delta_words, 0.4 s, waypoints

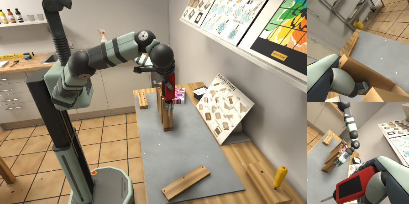R 23 343 673, 1 99 15, 22 -14 97, 25, tips -17 18 96, 18 51 103, 6 61 105, -13 61 102. L 43 632 947, -5 100 1, -4 -1 100, 13, tips 14 -23 105, 17 -49 105, 4 -49 105, -11 -48 101. Base. Camera 816, -3 53 85, 100 7 0

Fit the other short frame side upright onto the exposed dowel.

R up 1 tipaway 0 close 15t524546483i499480490m498483493r502491497 L down 3 away 1 tipaway 0 close 13t501485496i500509497m500503499r500501499 B500500500
